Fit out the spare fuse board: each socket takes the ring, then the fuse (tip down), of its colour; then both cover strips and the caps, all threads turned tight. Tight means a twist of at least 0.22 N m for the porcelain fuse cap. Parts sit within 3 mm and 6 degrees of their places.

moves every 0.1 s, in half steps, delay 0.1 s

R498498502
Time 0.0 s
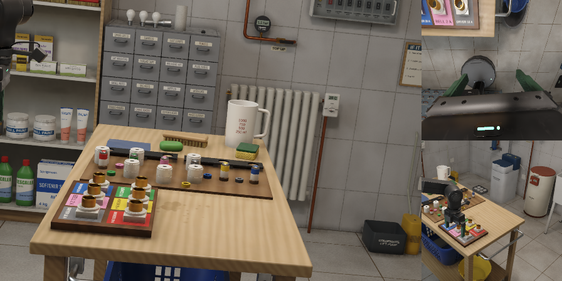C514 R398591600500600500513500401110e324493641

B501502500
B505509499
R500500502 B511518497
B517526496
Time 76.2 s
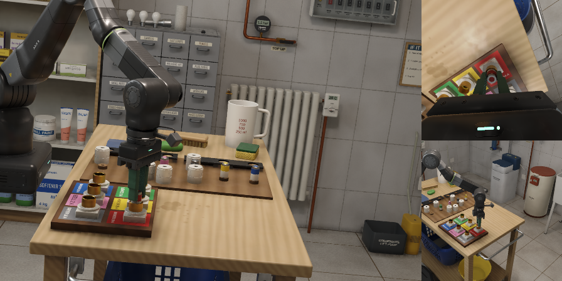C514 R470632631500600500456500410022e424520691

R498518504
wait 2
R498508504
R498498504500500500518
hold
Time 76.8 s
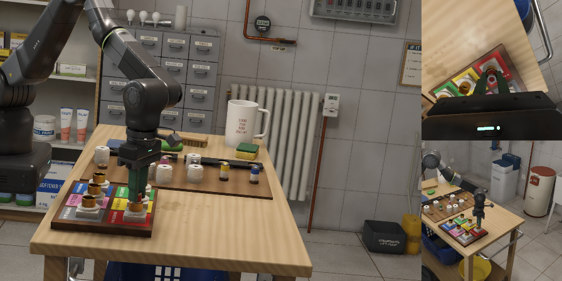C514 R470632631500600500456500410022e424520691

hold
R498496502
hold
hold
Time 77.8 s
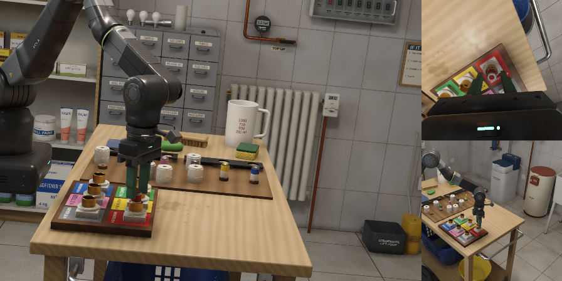C514 R470629631501600500456500410040e423518692

R498486502
hold
hold
R498498502500500500460
hold
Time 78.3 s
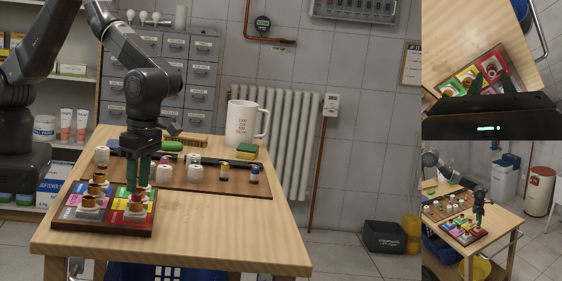C514 R470626631501600500456500410040e422517693

hold
hold
hold
hold
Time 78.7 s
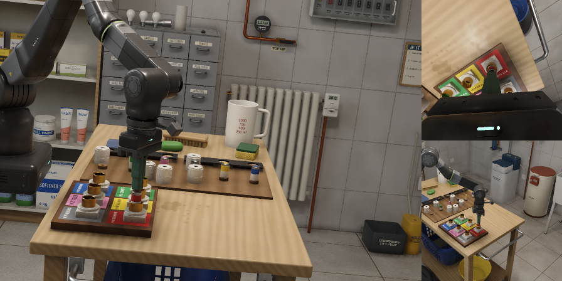C514 R470626631500600500456500410000e422517693

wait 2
R498500502
R498504502
R498508502
R498510502
R498506502
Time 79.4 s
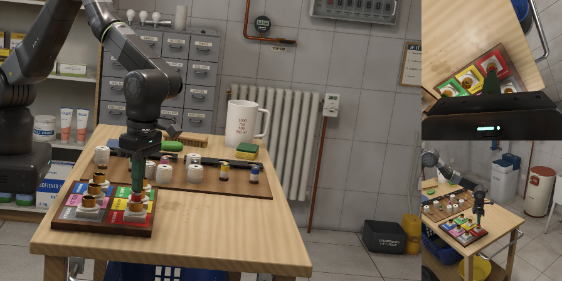C514 R470627631500600500456500410000e422517693

R498506502
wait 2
R498508502
R500512502
R500516502
R500520502
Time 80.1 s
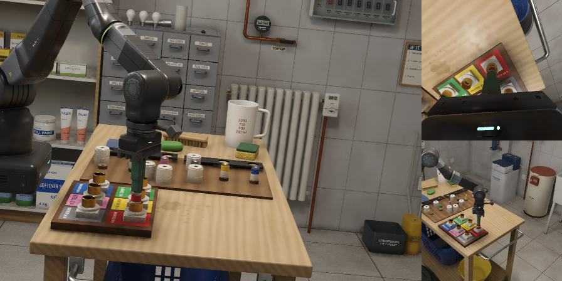C514 R470627631501600500456500410000e423518693

R498524502
R498528502
R500532502
R500538502
hold
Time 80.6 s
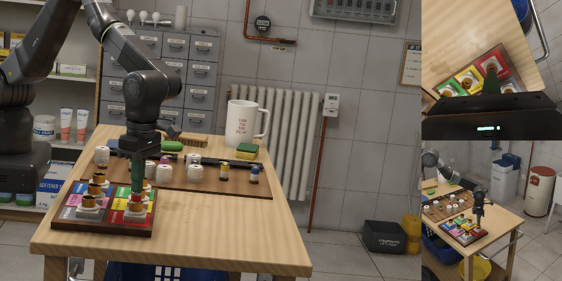C514 R470627631501600499456500410000e423518692

R500540502
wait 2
R498532502
R498524502
R498510502
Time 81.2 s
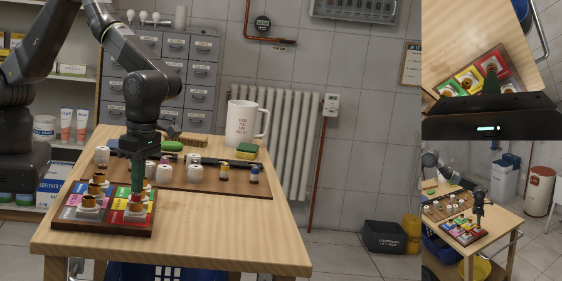C514 R470627631501600499456500410000e423518692

R498496502
R498490502
R498486502500500500540
R498488502
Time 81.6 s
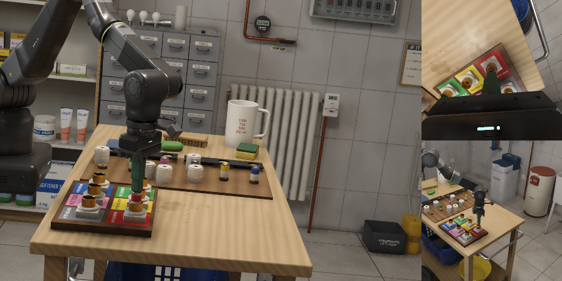C514 R470626631500600500456500410000e422517693

hold
hold
hold
hold
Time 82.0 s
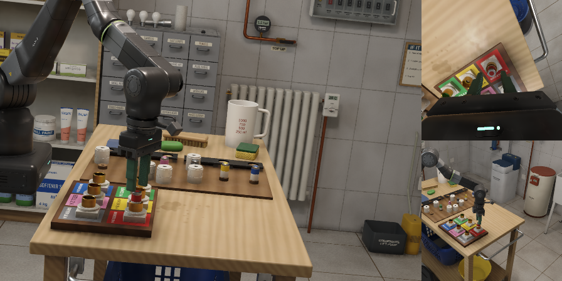C514 R470625631500600500456500410040e422517693

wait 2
R499488512500498500500
R497478526500496500500
R492472555498494500500
R489474581498490500500
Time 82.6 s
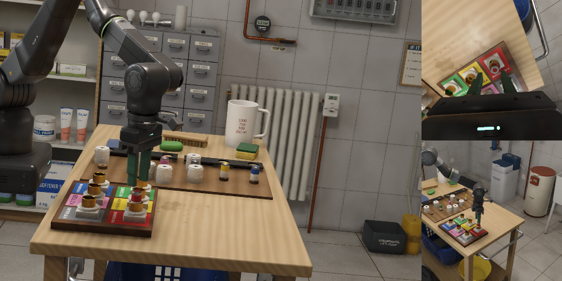C514 R470623634500600500458500409040e421515695

R487480601500486500500
R486488609502484500500
R486494611502484500500
R486496611500484500500
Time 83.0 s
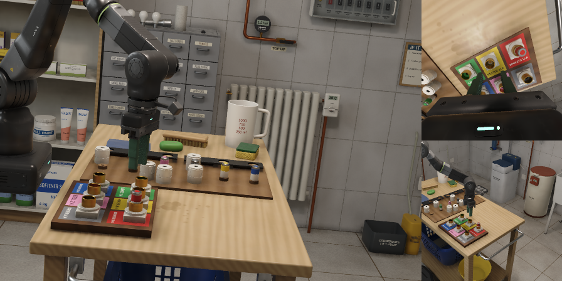C514 R467619656500600500467500405040e416506707

R486498613500486500500
R484498613500486500500
R484498611500486500500
R486498611502486500500
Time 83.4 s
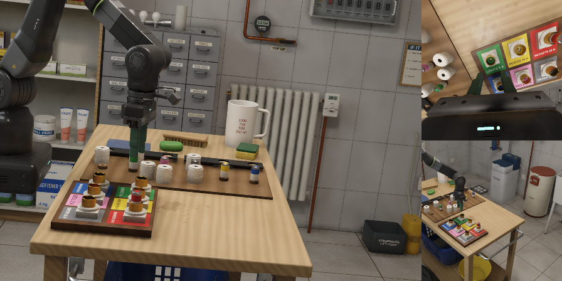C514 R464619680500600499478499403040e409500720

R486500611502486500500
R486502611502486500500
R486506611500486500500
R488510609500484500500
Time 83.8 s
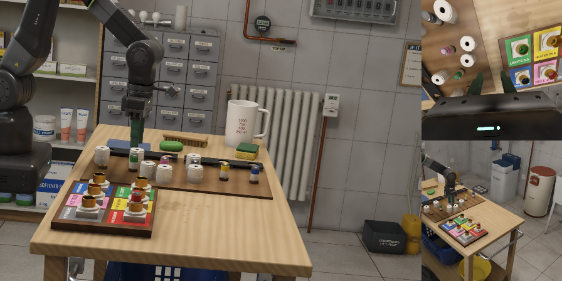C514 R462619703500600499488500401040e403496731

R487518607502482500500
R487526601502484500500
R491538584502486500500
R494544560502490500500
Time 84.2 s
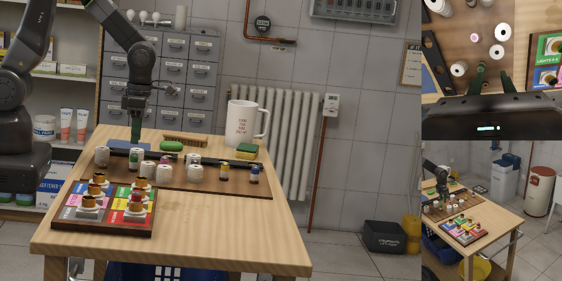C514 R459624725500600499500499400040e401495740

R497540532502494500500
R499528512500496498500
R498514502
hold
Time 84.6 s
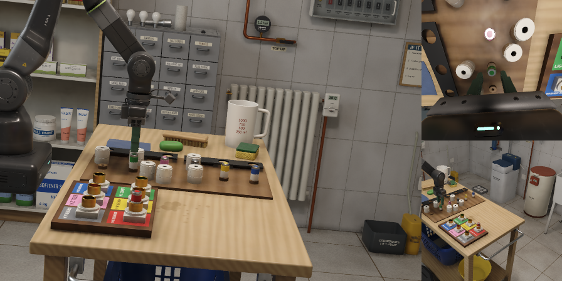C514 R459631731500600499505499400040e406497743

hold
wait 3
R500500500
R500500498
R500500498
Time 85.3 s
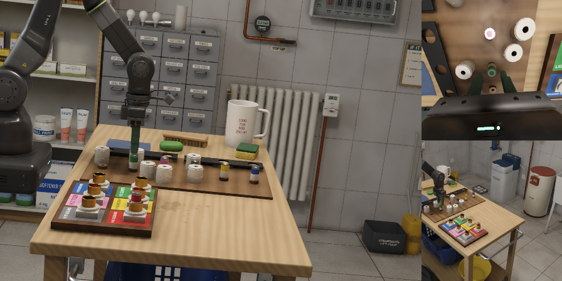C514 R459632731501600500505500400040e407497743

hold
hold
R498510500
R498520500
R500526500
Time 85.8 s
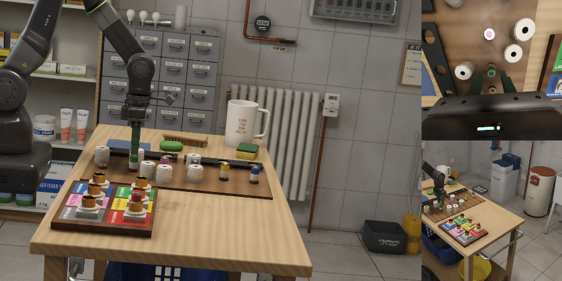C514 R459633731501600500505500400040e408497743

R500524500
R500520500
R498514500
hold
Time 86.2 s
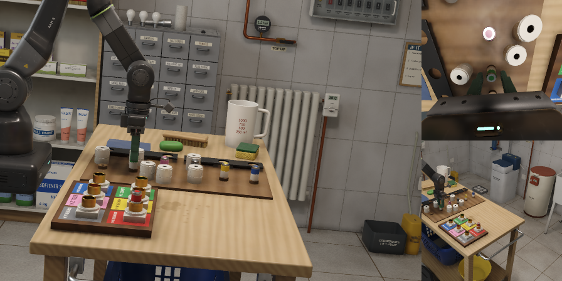C514 R459638731500600500505500400040e413500744

hold
R498500500500500500460
hold
hold
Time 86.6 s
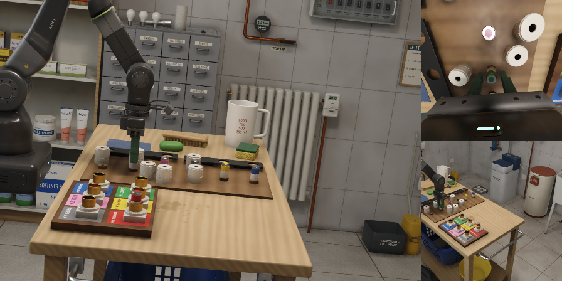C514 R459639731500600500505500400040e414500744

hold
hold
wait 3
R498484500
R498466496
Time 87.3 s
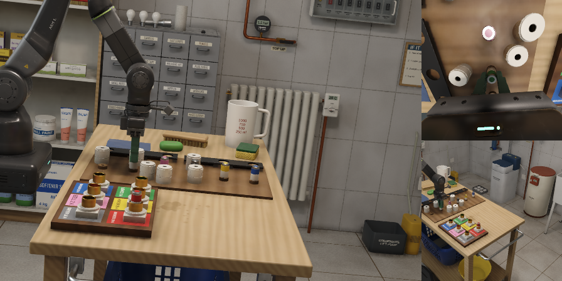C514 R459639731500600500505500400022e414500744

R502440484
R506424466
R509430439
R513448413
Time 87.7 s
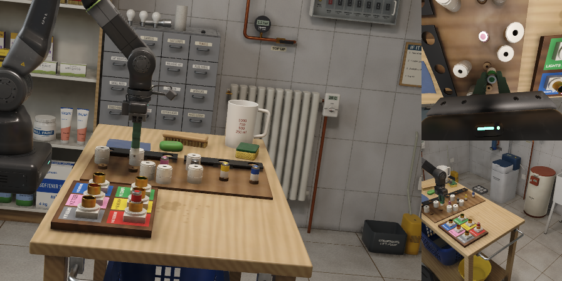C514 R460626726501600500505500400022e404496741

R519468399
R519482393
R520494391
R518500391
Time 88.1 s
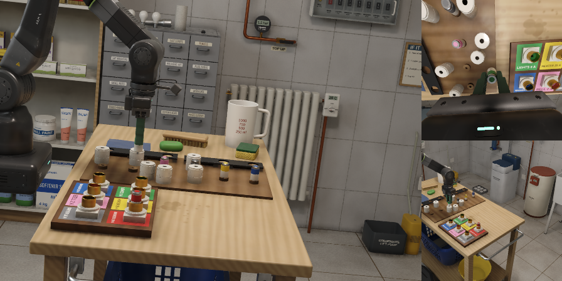C514 R464619704501600500505500400022e403496734

R519504393
R517510397
R515520415
R511526437
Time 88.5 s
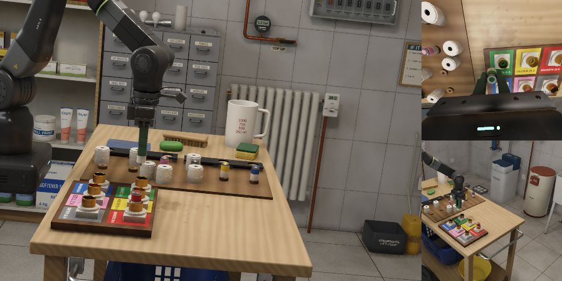C514 R468621682500600500505500400022e410500723

R506528466
R499524492
R498512502500500500500
R498502504
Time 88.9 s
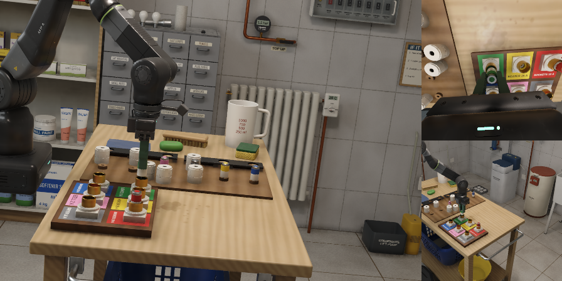C514 R469627676500600500505500400022e416504718

hold
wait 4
R498498504
hold
hold
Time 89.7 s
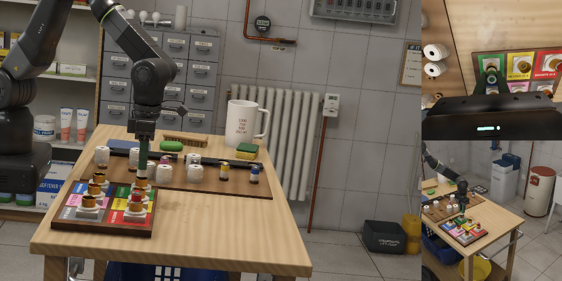C514 R469627676500600500505500400022e416504717

hold
R498500500
R500504500
R500508500
R500510502
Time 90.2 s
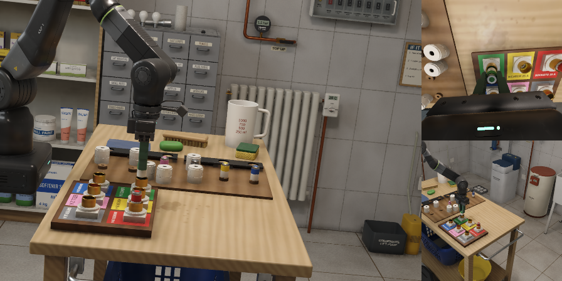C514 R469627676500600500505500400022e417504717

R498510502
R498510502
R498508502
R498508502
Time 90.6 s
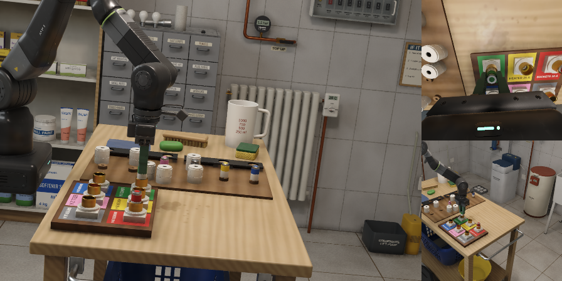C514 R469630676500600500505500400022e418505717

R498510502
R498514502
R498516502
R498516502
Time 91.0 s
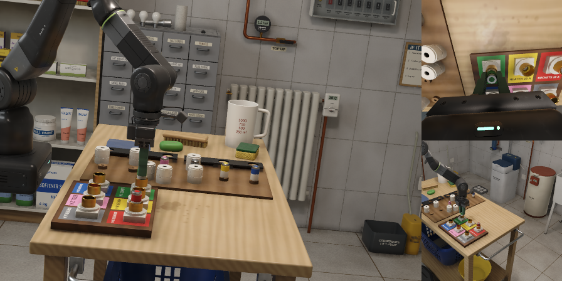C514 R469631676500600500505500400022e419506716

R498520502
R498522502
R498520502
hold
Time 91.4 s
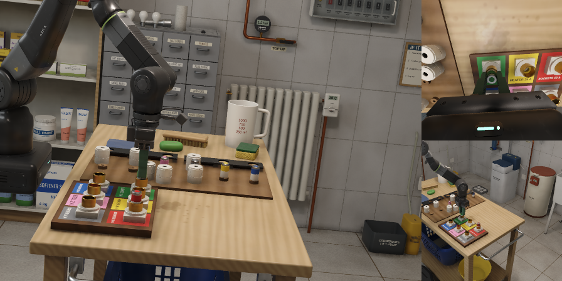C514 R469632676501600500505500400022e420506716

hold
R498510502
R498502502500500502518
R498500502
R498498502500500500500
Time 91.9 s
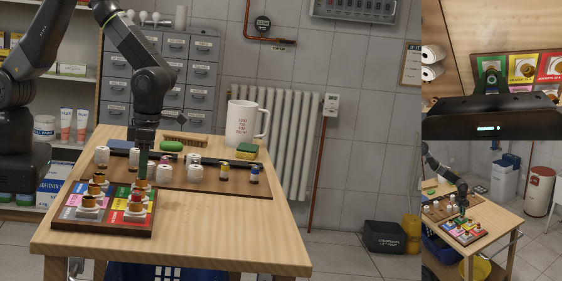C514 R469632676500600500505500400022e420506716

hold
hold
hold
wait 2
R498486502
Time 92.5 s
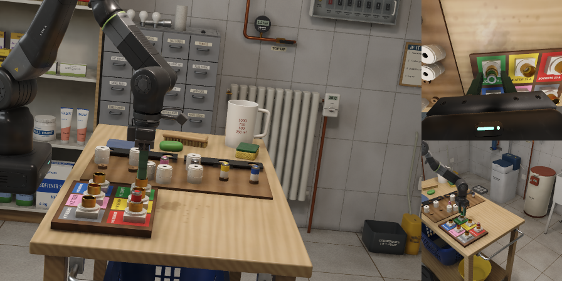C514 R469632676500600500505500400040e420506716

R499470506
R503454525
R507448549
R512458578
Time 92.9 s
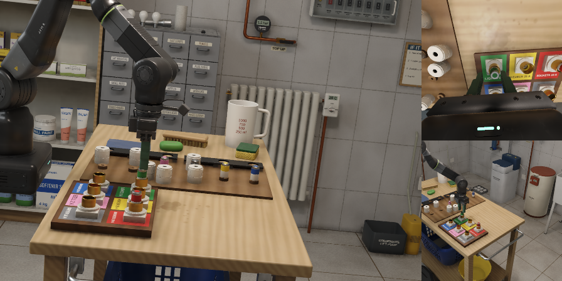C514 R470625679500600500505500400040e416504719

R516476596
R521488605
R521496607
R519500607
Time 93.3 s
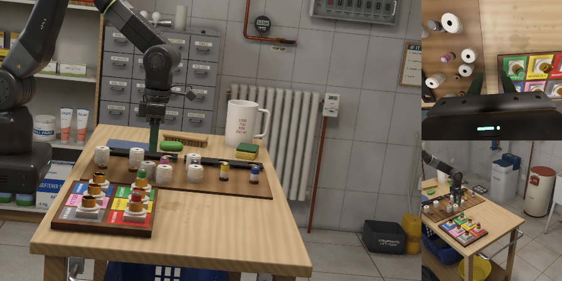C514 R474620699500600499505499400040e412500729

R519506605
R519516603
R518526596
R512536576
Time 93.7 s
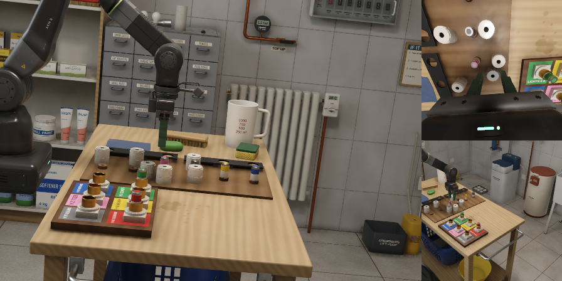C514 R478623721500600499505499400040e413500738

R509542551
R503538526
R501526510
R498512502
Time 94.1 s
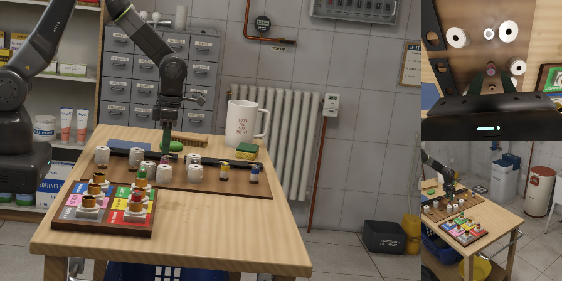C514 R480631731500600499505499400040e419503743

hold
hold
hold
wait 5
R498510500
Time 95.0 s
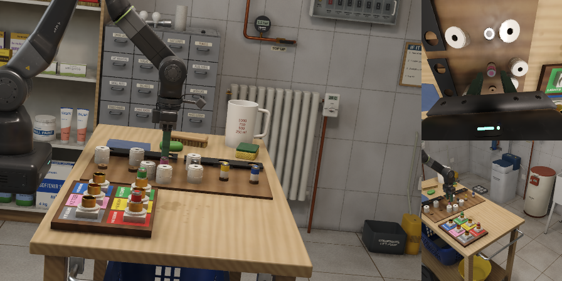C514 R480632731500600500505500400040e420503744

R498520500
R498524500
R498524500
R498520500
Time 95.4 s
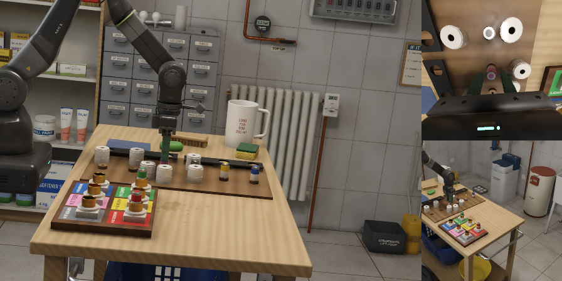C514 R480636731500600500505500400040e423505744

R498514500
hold
hold
hold
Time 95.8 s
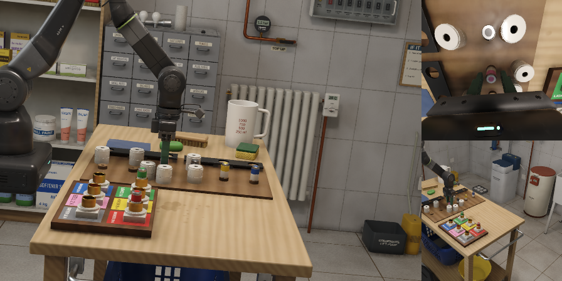C514 R480639731500600500505500400040e425506744

R498498502500500500460
hold
hold
hold
hold
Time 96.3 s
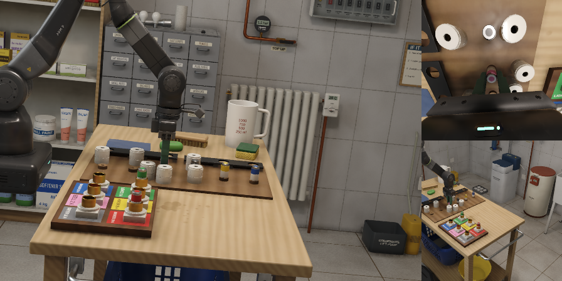C514 R480639731500600500505500400023e425506744

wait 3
R498486500
R498470498
R492446485
R483430468
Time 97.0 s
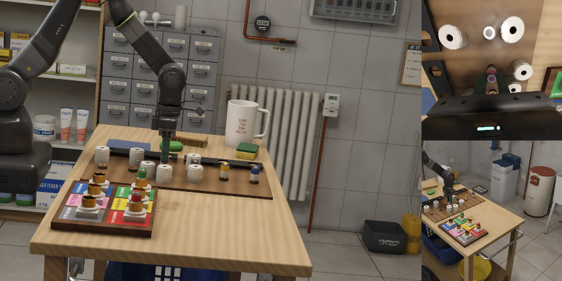C514 R480636731500600500505500400022e423505744

R472432445
R462448425
R457464413
R454476407
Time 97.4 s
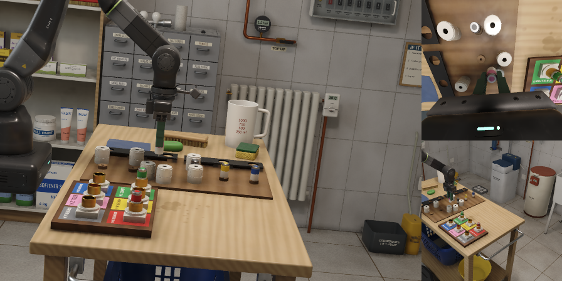C514 R475623720500600500505500400022e412499738

R454486405
R454494405
R454496405
R452498404
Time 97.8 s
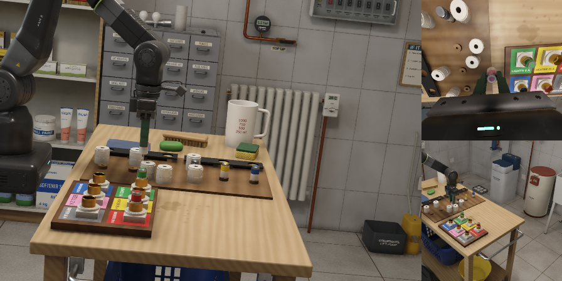C514 R466619700500600500505500400022e406497731

R452500406
R454500407
R454502405
R454504405
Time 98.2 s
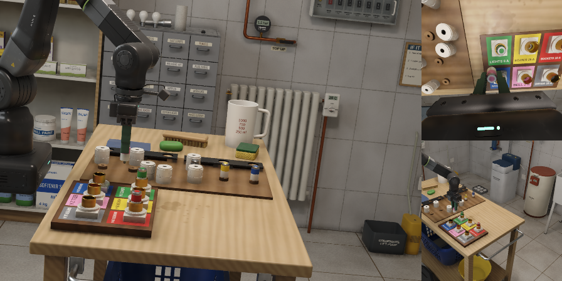C514 R456619680500600500505500400022e403497723

R454506407
R457508413
R463516430
R473524449
